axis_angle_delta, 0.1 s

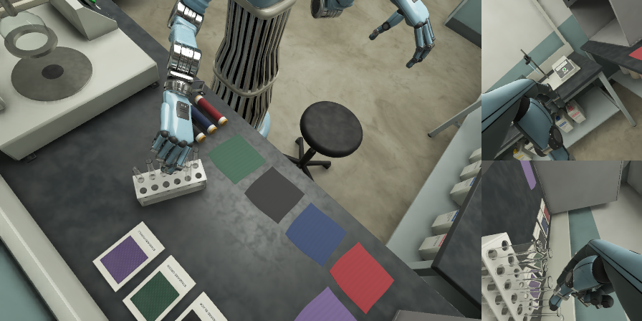R 292 -686 163, -21 -60 -77, 90 -43 9, 8, tips 17 66 127, 16 111 128, 7 70 81, -9 63 71, -20 61 63. L 500 -14 298, 0 0 -100, -100 0 0, 108, tips 16 -23 126, 25 -155 127, 6 -155 127, -11 -156 122, -28 -156 103. Camera 565 -813 754, -21 40 -89, 71 69 14

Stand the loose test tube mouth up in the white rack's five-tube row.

right position: -0.5 0.9 2.4; gripper: 0.6; thumb: -0.1 0.1 0.0; index: 0.0 0.1 0.0; middle: 0.1 -0.1 0.1; ring: 0.0 0.0 -0.1; little: 0.1 0.0 0.0
left position: 0.0 0.0 0.0
